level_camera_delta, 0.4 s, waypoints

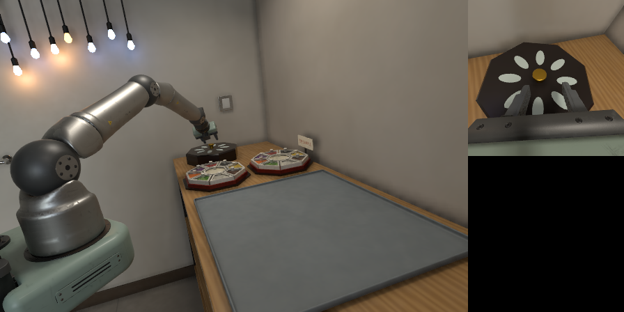R -155 267 1348, 12 64 76, 99 -17 -1, 54. Camera 1208, -3 26 96, 99 12 0

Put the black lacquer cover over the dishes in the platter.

R494498553525514517500
